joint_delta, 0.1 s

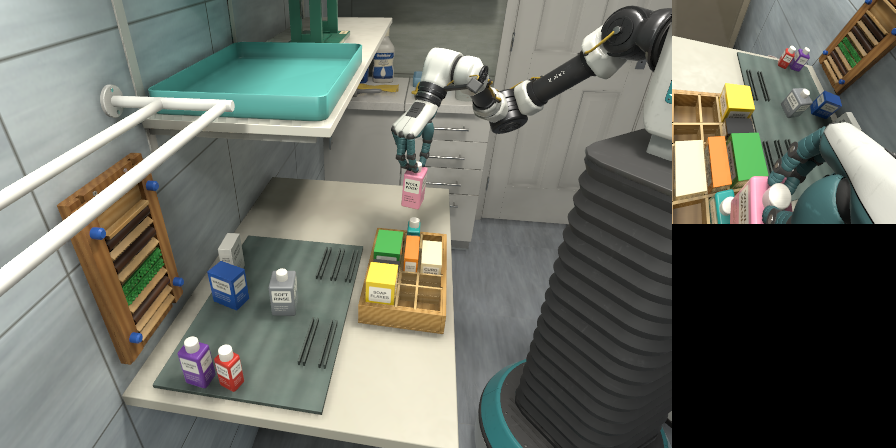R joints 13 45 124 51 -89 15, 449 -322 252, -4 8 -100, 97 22 -3, 16, tips 16 30 124, 24 60 125, 6 61 125, -10 43 56, -22 42 51. Torso joints 437. Base. Camera 1031 450 696, -37 -76 -54, -89 45 -2

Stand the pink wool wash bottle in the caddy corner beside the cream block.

R483444557489454468486t502517495i498491497m500492497r500500500l500500500 B500500500
